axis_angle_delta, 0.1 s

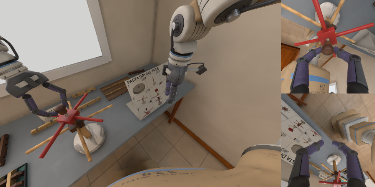R 310 -205 336, 0 0 -100, -92 39 0, 22, tips 0 -20 146, 0 19 147. L 389 209 319, -21 -27 -94, 79 -61 0, 27, tips 0 21 145, 0 -23 146. Base. Camera 97 -24 613, 67 -21 -71, -29 -96 0

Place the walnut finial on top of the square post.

right position: 0.0 0.0 0.0; thumb: 0.0 0.0 0.0; index: 0.0 0.0 0.0
left position: 0.1 -0.1 -0.5; gripper: 1.2; thumb: 0.0 -1.9 -0.7; index: 0.0 2.7 -1.1
base: 0.0 0.0 0.0
